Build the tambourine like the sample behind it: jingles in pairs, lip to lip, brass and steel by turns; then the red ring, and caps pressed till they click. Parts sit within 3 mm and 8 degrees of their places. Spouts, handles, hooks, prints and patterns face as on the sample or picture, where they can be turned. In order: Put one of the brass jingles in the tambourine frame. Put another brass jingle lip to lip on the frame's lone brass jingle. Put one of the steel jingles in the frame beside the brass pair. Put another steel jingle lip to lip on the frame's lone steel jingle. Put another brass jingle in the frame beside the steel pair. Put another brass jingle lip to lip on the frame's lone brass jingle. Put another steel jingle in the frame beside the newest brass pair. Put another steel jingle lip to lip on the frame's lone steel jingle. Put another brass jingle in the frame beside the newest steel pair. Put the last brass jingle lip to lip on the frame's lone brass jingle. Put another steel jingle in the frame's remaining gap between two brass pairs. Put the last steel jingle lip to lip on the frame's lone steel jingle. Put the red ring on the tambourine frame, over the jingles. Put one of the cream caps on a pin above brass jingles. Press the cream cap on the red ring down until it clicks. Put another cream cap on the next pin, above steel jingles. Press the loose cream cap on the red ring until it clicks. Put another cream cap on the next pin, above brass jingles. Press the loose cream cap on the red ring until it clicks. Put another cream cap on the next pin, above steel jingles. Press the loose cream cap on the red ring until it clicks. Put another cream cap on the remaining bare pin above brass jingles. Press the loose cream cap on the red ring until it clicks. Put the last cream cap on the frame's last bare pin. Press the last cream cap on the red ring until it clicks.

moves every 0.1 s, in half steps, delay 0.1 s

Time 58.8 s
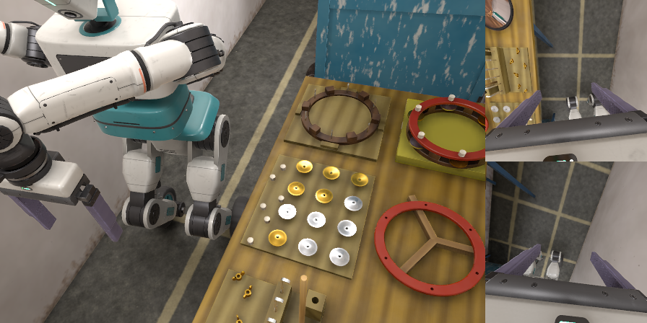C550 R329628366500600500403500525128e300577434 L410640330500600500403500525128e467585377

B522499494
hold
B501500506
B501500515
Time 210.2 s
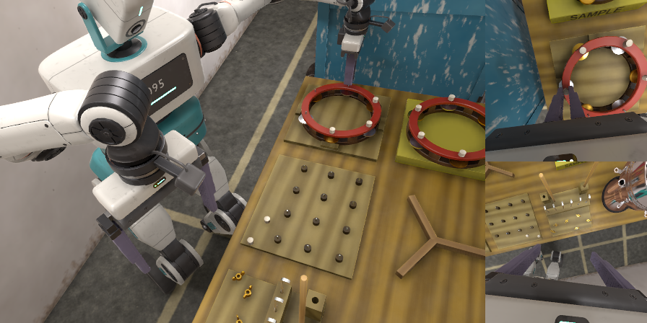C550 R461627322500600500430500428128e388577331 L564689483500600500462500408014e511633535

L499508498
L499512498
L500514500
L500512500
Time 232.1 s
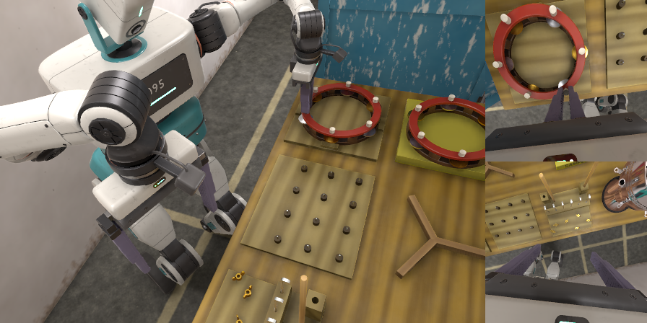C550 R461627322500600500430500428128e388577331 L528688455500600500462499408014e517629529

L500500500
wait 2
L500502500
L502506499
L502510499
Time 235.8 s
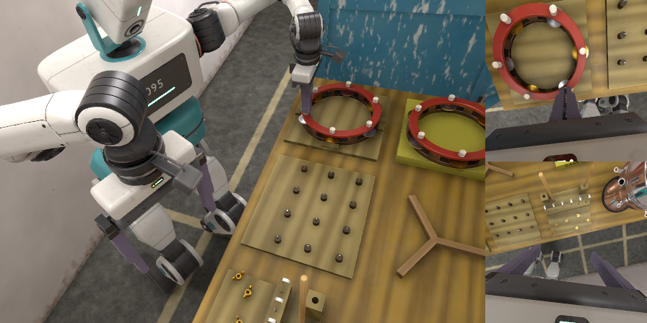C550 R460627322500600500430500428128e388577331 L528689455501600500462500408003e517629529

L503482501501500502540
L510446501500500500540
L517414502500500500540
L530410504500500500540
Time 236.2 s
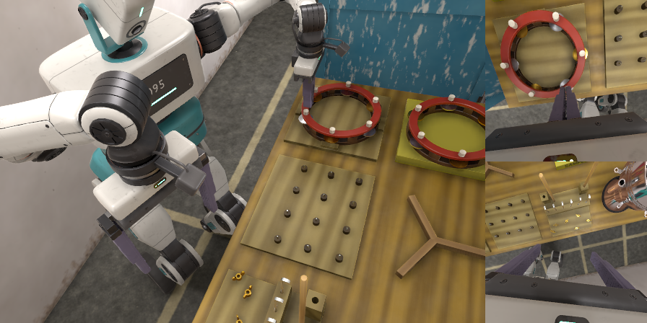C550 R461627322500600500430500428128e388577331 L530679455500600500462500408013e519628528

L537420505500500500540
L532438505500500500535
L522458502
L510478501
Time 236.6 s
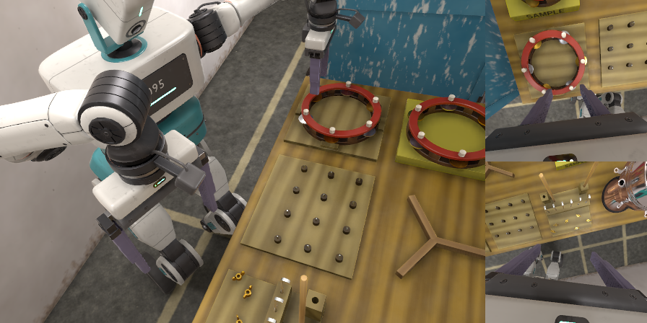C550 R461627322500600500430500428128e388577331 L536665456500600499462499408070e522625525

hold
hold
hold
hold
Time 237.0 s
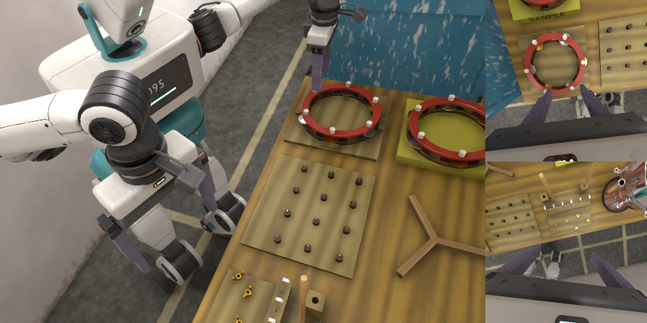C550 R461627322500600500430500428128e388577331 L537664456500600500462500408070e522625524

hold
hold
hold
hold
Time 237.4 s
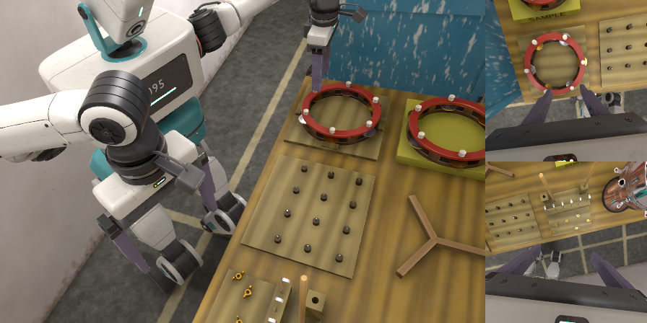C550 R461627322500600500430500428128e388577331 L537664456500600500462500408070e522625524

hold
hold
hold
hold
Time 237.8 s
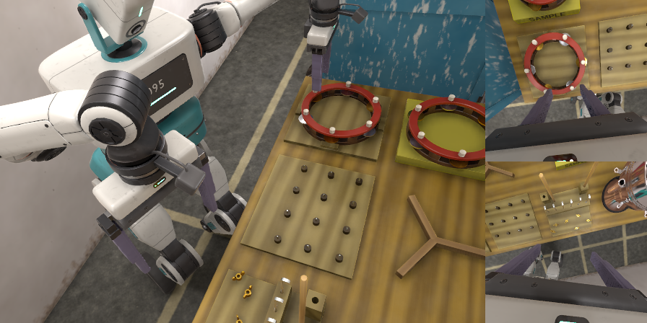C550 R461627322500600500430500428128e388577331 L537664456500600500462500408070e522625524

done
